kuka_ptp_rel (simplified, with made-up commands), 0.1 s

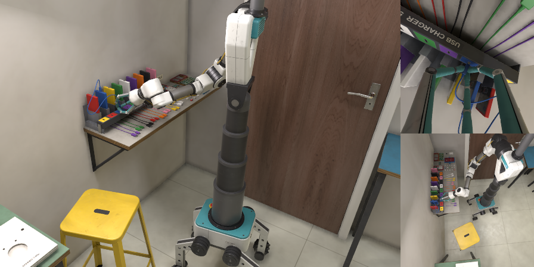R joints 24 16 -65 90 -24 -74 -7, 639 -41 906, 79 -16 -60, 22 98 3, 2, tips 0 -12 198, 3 3 197, -5 2 197. Torso joints 522. Base. Camera -278 1327 1737, 27 -81 -52, -94 -34 4

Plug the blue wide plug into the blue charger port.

PTP_REL {A1 -0.02, A2 0.05, A3 0.02, A4 -0.23, A5 -0.02, A6 0.25, A7 0.10}
GRIP(55.6)
SET_index({index_x 1.5, index_y -0.5, index_z 0.8})
